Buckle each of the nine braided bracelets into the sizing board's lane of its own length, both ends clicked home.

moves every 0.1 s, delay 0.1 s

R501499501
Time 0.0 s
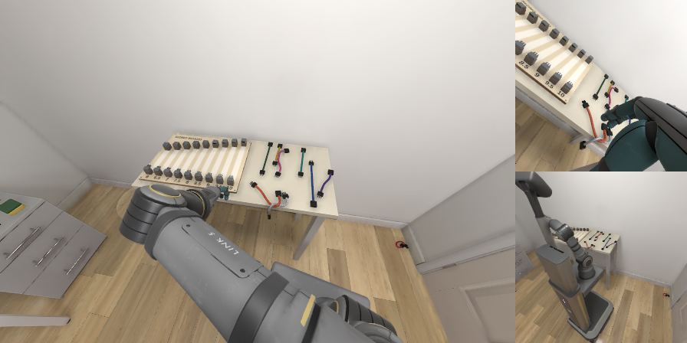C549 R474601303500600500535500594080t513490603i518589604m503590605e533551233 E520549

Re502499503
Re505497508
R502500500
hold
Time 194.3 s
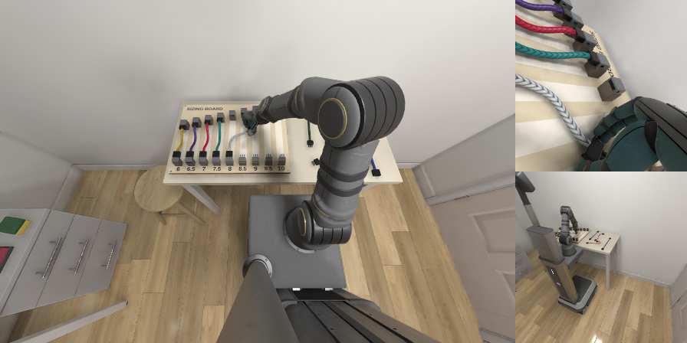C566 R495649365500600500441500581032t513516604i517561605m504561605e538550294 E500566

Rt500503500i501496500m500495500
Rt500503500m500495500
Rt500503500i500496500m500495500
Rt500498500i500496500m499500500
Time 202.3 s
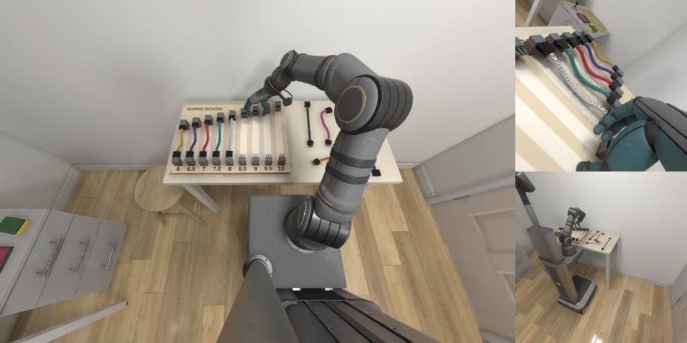C566 R502633370500600501400500502036t513515604i518564606m503564605e550556303 E500566

R569504485499508500500
R569505485500508500500
R569506485500508499500
R568506485500508499500
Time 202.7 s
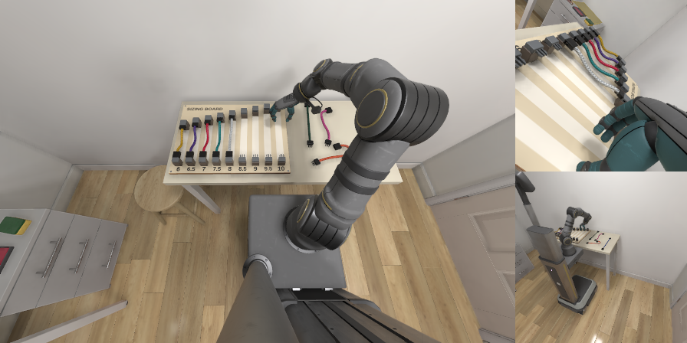C566 R529634364500600501401500512036t513515604i518564606m503564605e555552295 E500566

R568506485499508499500
R569506485499508500500
R569506485499508500500
R568507485500508500500
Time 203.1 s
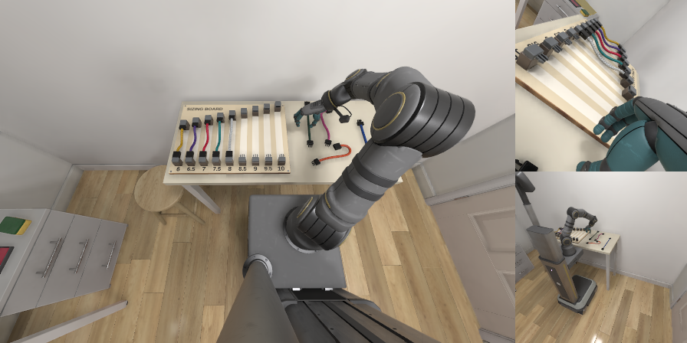C566 R552636359500600501402500522036t513515604i518564606m503564605e560551291 E500566

R562506486500507500500
R554505488500506500500
R540504491499505500500
R527503495
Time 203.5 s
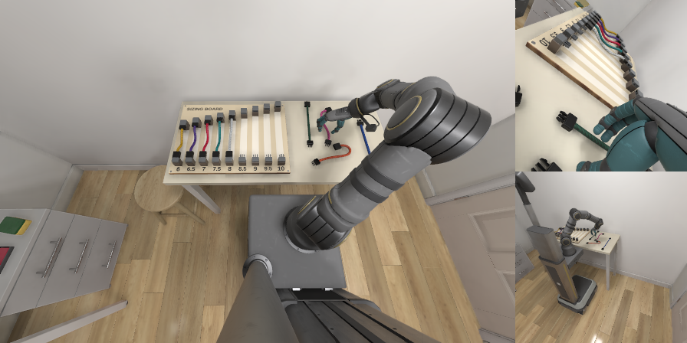C566 R573638354500600501404499530036t513515604i518564606m503564605e566553290 E500566

R514502497
R506500499500501499500
hold
hold
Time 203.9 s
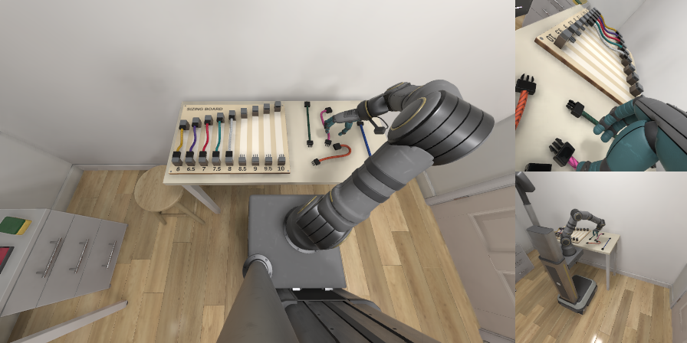C566 R578639353500600500405500532036t513515604i518564606m503564605e568554290 E500566

hold
R500500501
hold
R500501501500499500500
R499502500500497500500
R499505499500494500500
R499510498500491500500
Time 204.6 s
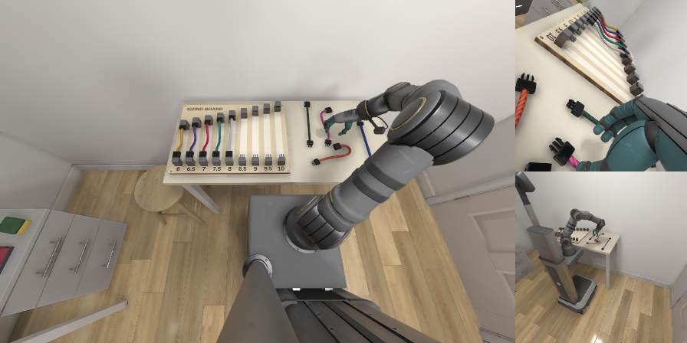C566 R578639353500600500405500532036t513515604i518564606m503564605e568554290 E500566

R499514497500487500500
R498517496500484501500
R498519496500482501500
R498522496500484501500
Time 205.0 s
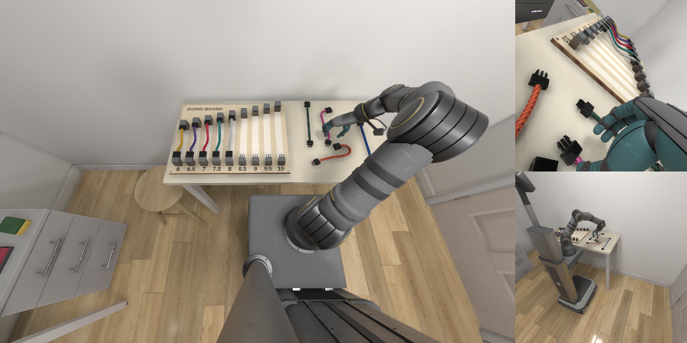C566 R577643352500600500402500521036t513515604i518564606m503564605e571556292 E500566

R499522497499488500500
R499518498
R500512499
R500506500500501500500
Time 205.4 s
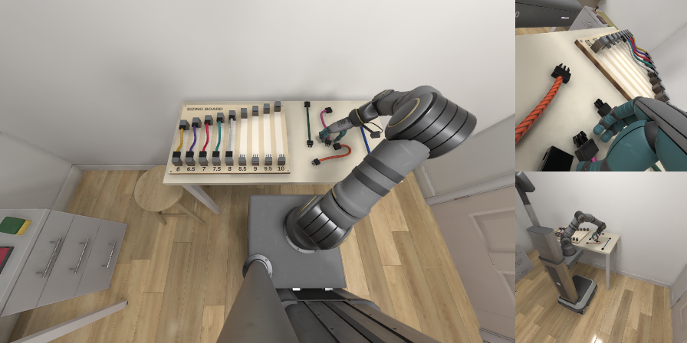C566 R577651351499600500400499502036t513515604i518564606m503564605e573561296 E500566

R500503500500505500500
R500501500500509500500
R500500500500513500500
R500500501500516500500
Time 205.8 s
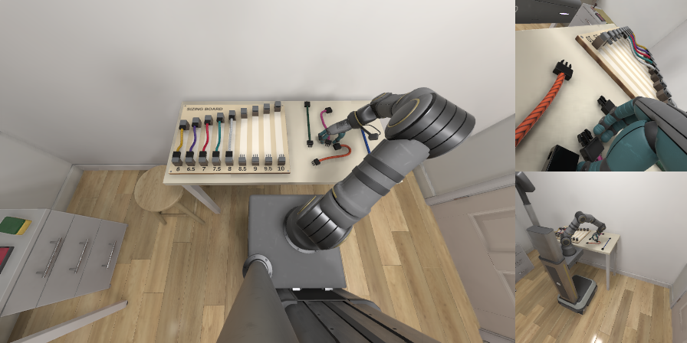C566 R577652351499600500400499505036t513515604i518563606m503564605e574561296 E500566

R500500501500516500500
R499500501500515500500
R499500500500512500500
R500500500500509500500
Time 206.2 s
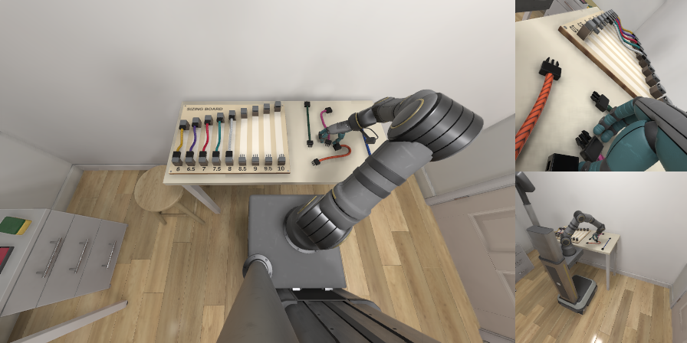C566 R577652351499600500403499522036t513515604i518563606m503564605e573559293 E500566

hold
Ri500501499
hold
Rt500502500i500497500m500497500
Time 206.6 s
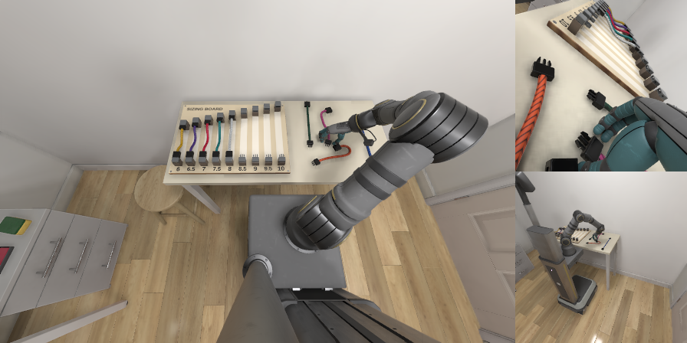C566 R577652351499600500405499532036t513515604i518563605m503564605e572557292 E500566

Rt500505500m500495500
Ri500496500
Rt500504500i500495500m500495500
Rt500504500i500495500m500495500
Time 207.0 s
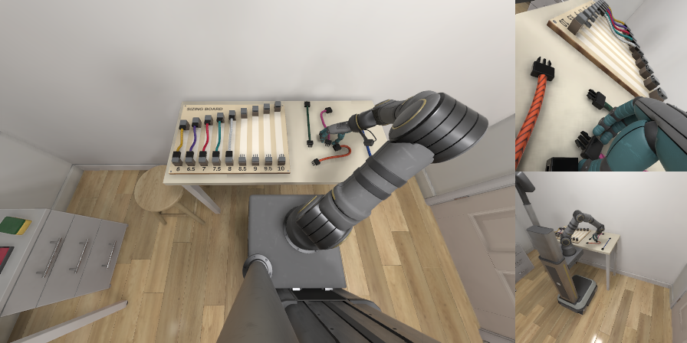C566 R577652351499600500405500532029t513518604i518561605m503560605e572557292 E500566

Rt500504500i500496500m500495500
Rt500504500i500495500m500495500
Rt500501500i500499500m500499500
Rt500508498i500496499m500498499
R500500500t501516496i500492497m500496498
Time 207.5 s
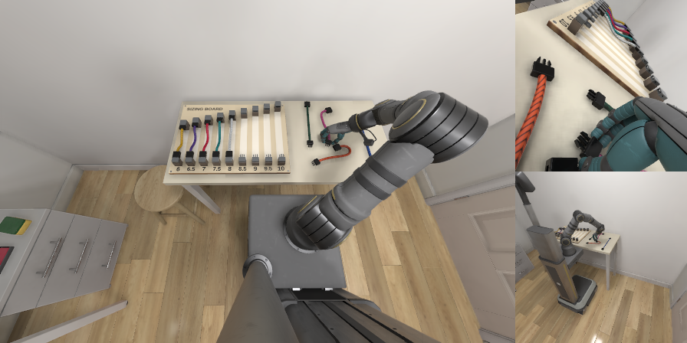C566 R577652351499600500405500532023t513520605i518556606m503555606e572557292 E500566

Rt501520494i499489496m501494497
hold
Rt501519494i499488497m500493498
hold
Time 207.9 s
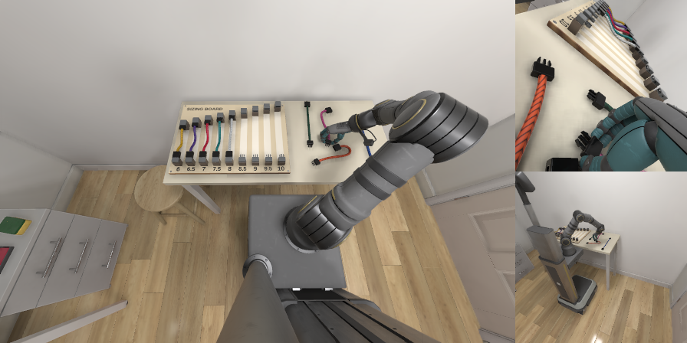C566 R577652351499600500405500532021t513522604i517555605m504555605e572557292 E500566

hold
hold
R500494501500501500500
R500486502500503500500
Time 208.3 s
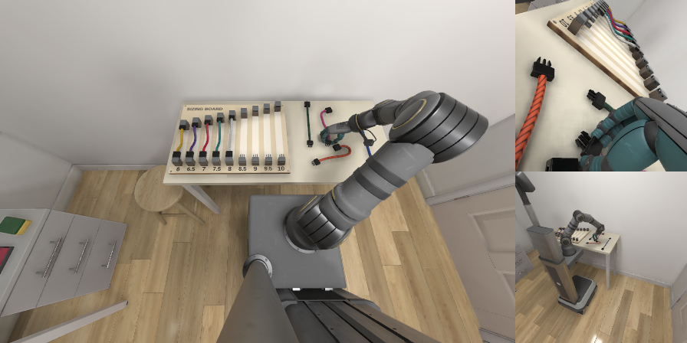C566 R577652351499600500405499532020t513522604i517555605m503555605e572557292 E500566

R499473504500508500500
R499463506500514500500
R498455508500518500500
R498452510500521500500
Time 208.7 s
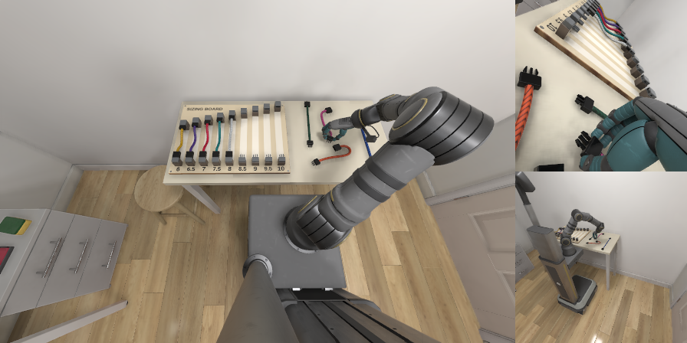C566 R576645352500600500408500539020t513522604i517555605m503555606e569554289 E500566

R497453512500522500500
R497455514500523500500
R496457516500523500500
R496458518500523500500
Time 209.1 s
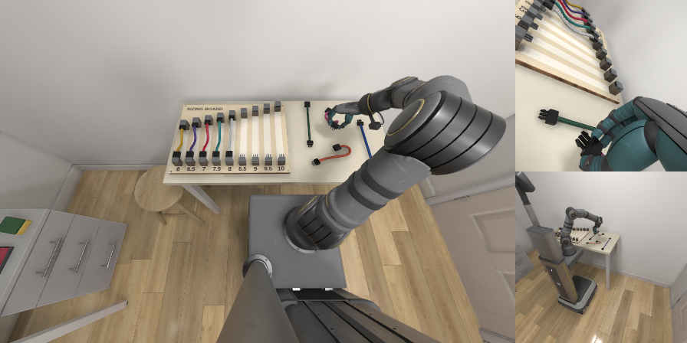C566 R576629356500600500421500561020t513522604i517555605m503555606e561548283 E500566

R494460520501523500500
R493461521501523500500
R490463522501523500500
R487464524500523500500
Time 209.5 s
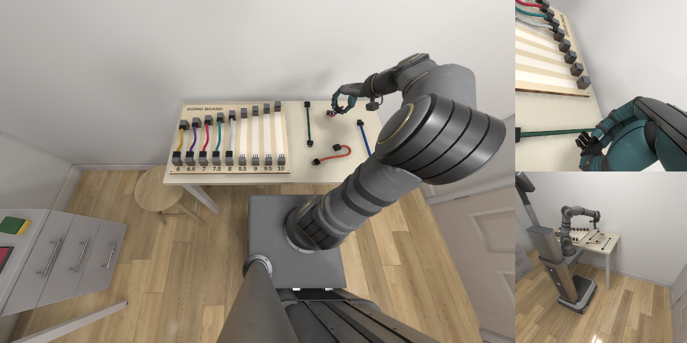C566 R574617361500600500438500578020t513522604i517555605m503555606e554545279 E500566

R481465525500523500500
R476467525500523500500
R468469523500523500500
R462471520501524500500
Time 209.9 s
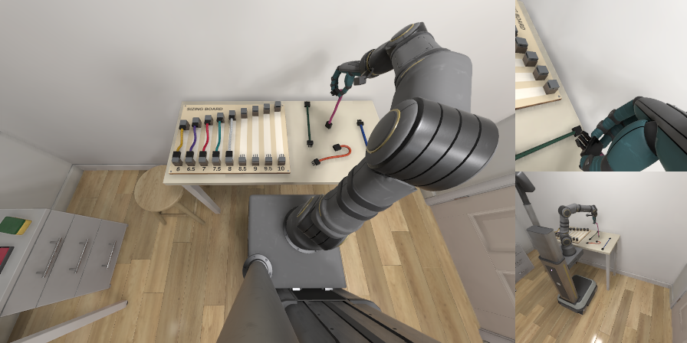C566 R568603370500600500464500593020t513522604i517555605m503555606e549544276 E500566

R455475515501524500500
R452479510501524500500
R450485504500523501500
R451491499500523501500m501492497
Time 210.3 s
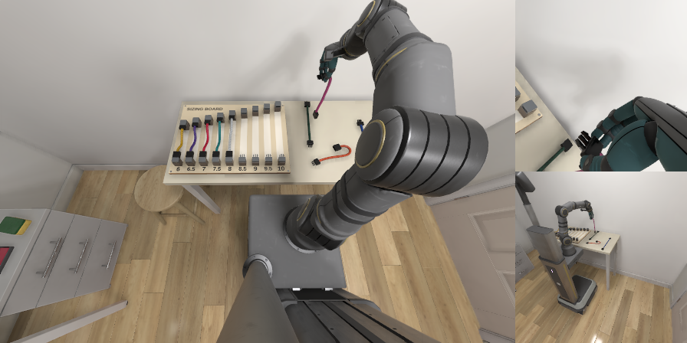C566 R556595376501600500488500599020t513522604i517555605m503555606e544543273 E500566

R453498494500523501500
R455505491501523500500
R457512488500524500500
R460518487500523500500
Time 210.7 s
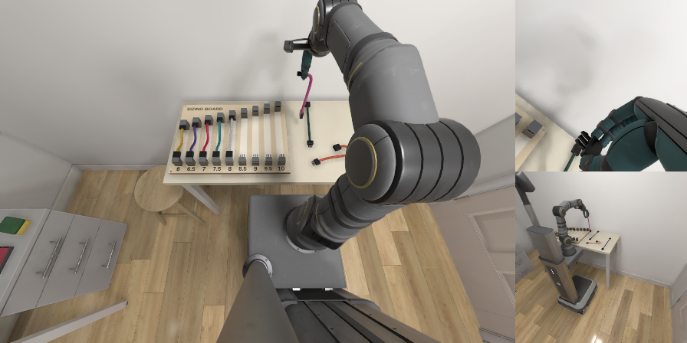C566 R539592375500600500515500599020t513522604i517555605m503555606e540543270 E500566

R466524486500521500500
R472526488500518500500
R480522490500514501500
R487516494500509501500
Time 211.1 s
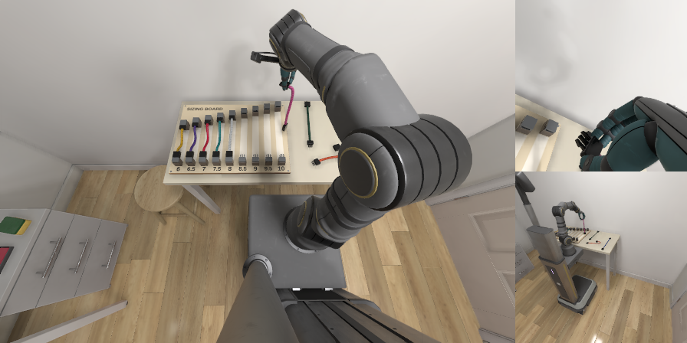C566 R526599371501600500539499592020t513522604i517555605m503555606e539543270 E500566

R494509497500505501500
hold
hold
hold
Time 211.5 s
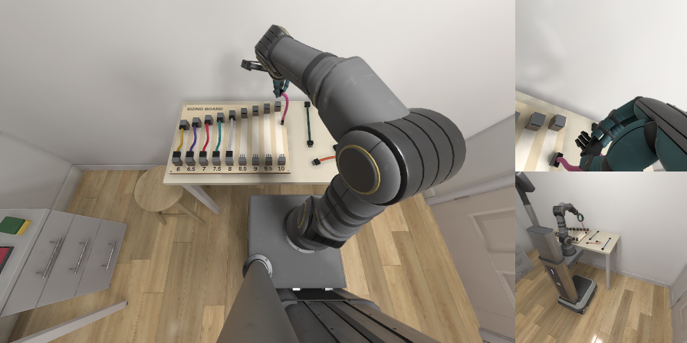C566 R521604368500600500549500587020t513522604i517555605m503555606e539543272 E500566

hold
hold
hold
R503500500 B500502500
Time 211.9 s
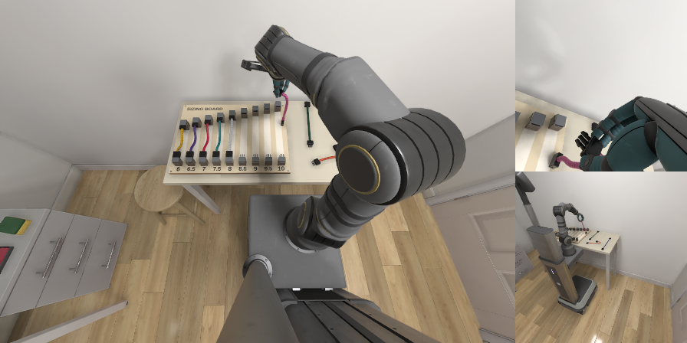C566 R521604368500600500549500587020t513522604i517555605m503555606e539543272 E500566

R506500500 B500505500
R510500500 B500508500
R513500500 B501511500
R516500500 B501513500
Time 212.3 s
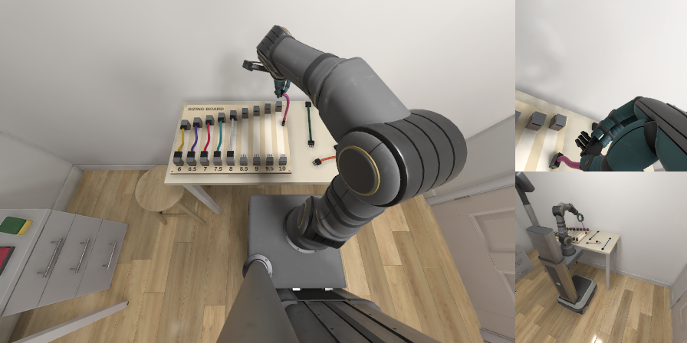C566 R523604368500600500549500587020t513522604i517555605m503555606e539543271 E500566

R516500500 B501514500
R516499500 B500514500
R515499499 B500513500
R513500500 B500510500
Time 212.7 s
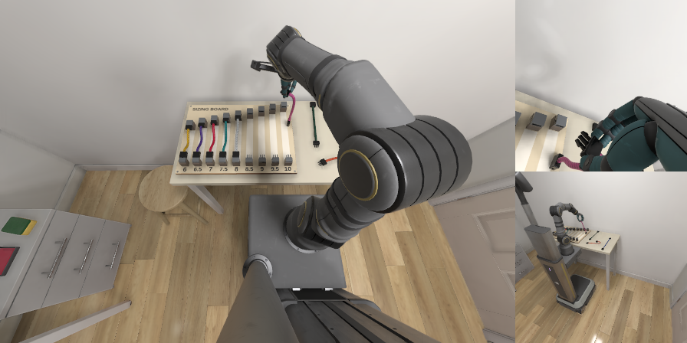C566 R528604368500600500549500587020t513522604i517555605m503555606e538543269 E500566

R509500500 B500506500
hold
hold
R502500500
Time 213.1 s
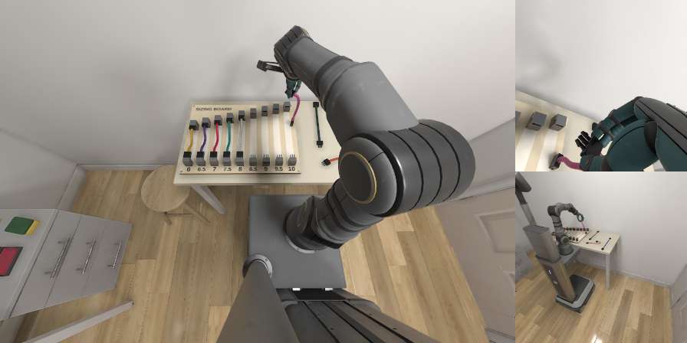C566 R531604368500600500549500587020t513522604i517555605m503555606e539543268 E500566

hold
hold
hold
R495499502500501500500
R488500503500504500500
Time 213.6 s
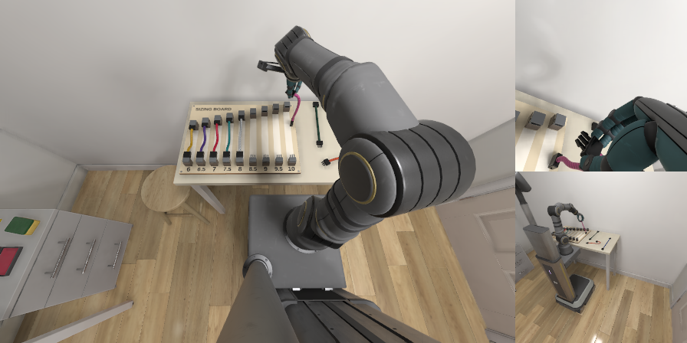C566 R532604368500600500549500587020t513522604i517555605m503555606e538543268 E500566

R475502505500508500500
R465505506500513500500
R459508507500517500500
R459512506500521500500
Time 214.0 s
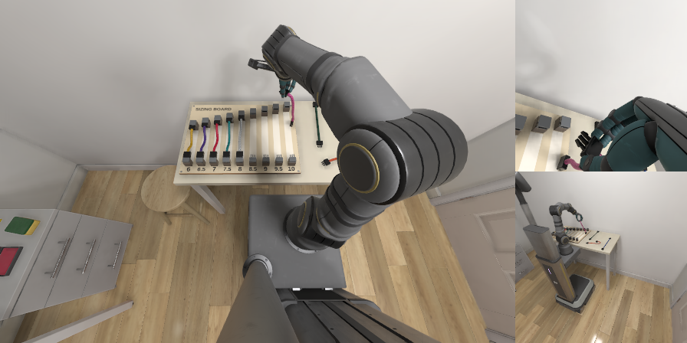C566 R525605369500600500556500583020t513522604i517555605m503555606e539543274 E500566

R464515506500522500500
R468518505500523500500
R473520504500522500500
R477522504500522500500
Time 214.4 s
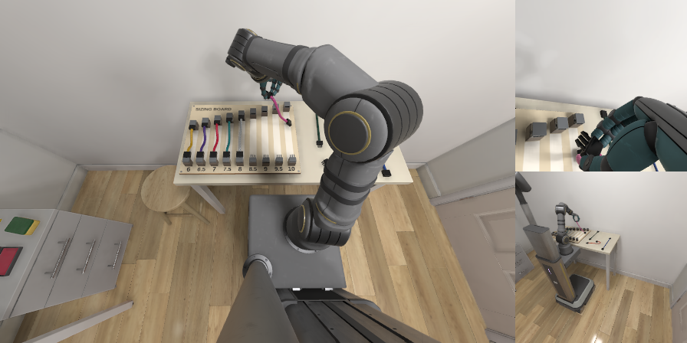C566 R512609371500600500575500566020t513522604i517555605m503555606e539547289 E500566

R480524504500522499500
R482526504500523500500
R484529503500523500500
R487531503500522500500
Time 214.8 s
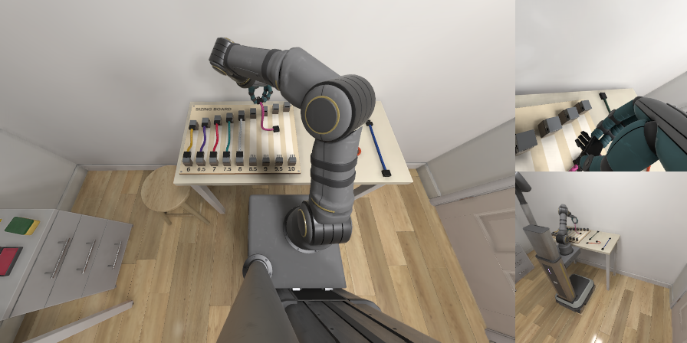C566 R504617372501600500590500544020t513522604i517555605m503555606e533555301 E500566

R489535503500522500500
R491539504499521500500
R493542505499520500500
R496541505500516500500
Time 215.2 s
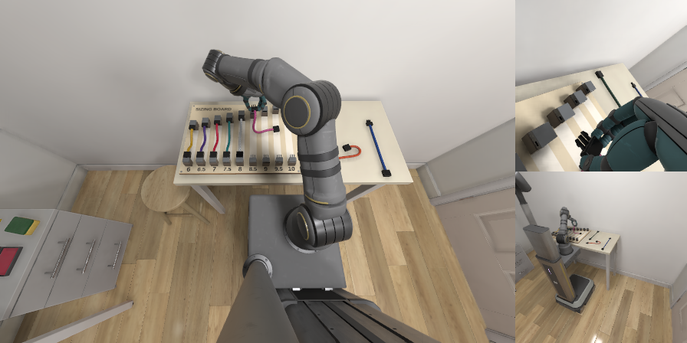C566 R500629373501600499598500519020t513522604i517555605m503555606e527564310 E500566

R499533504500511500500e493524516
R500523503500507500500
R501512502
hold
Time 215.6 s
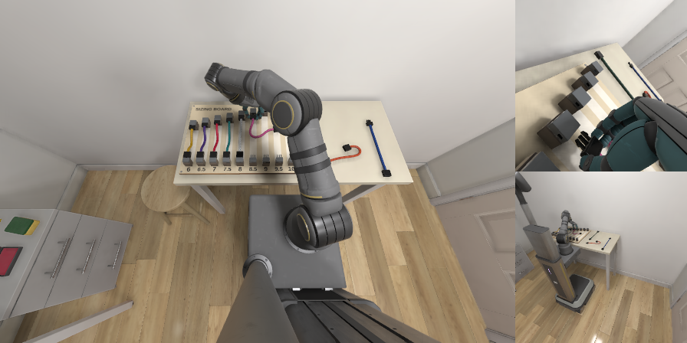C566 R498641375501600498600499503020t513522604i517555605m503555606e523573316 E500566

hold
hold
R501499503t502524492i500484494m500490495
R501499506t502525491i500483493m500489495
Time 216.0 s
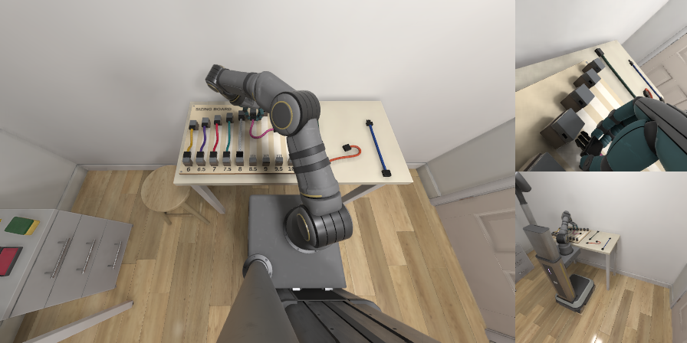C566 R498642375501600498600499502020t513522604i517555605m503555606e523574317 E500566

R501500509
R501500511t502526490i499484494m501490496
R500500512501501500500
R499499512501502500500
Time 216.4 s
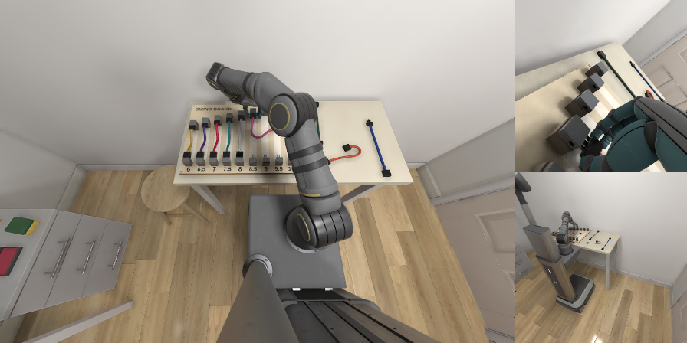C566 R498642378501600498600499502020t513522604i518554605m503554605e522576318 E500566

R499499511501503500500
R499499512500504500500
R498499513501504500500t506525491
R498499513501503501500
